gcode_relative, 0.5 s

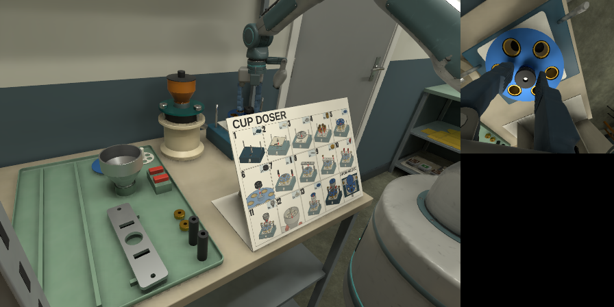R 701 -33 144, -6 -6 -100, -68 -73 8, 43. Base. Camera -3 557 483, 70 -50 -50, -54 -84 8

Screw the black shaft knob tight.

G91 G1 X7.8 Y-1.1 Z-1.1 A0.2 B0.0 C21.5 S1.7
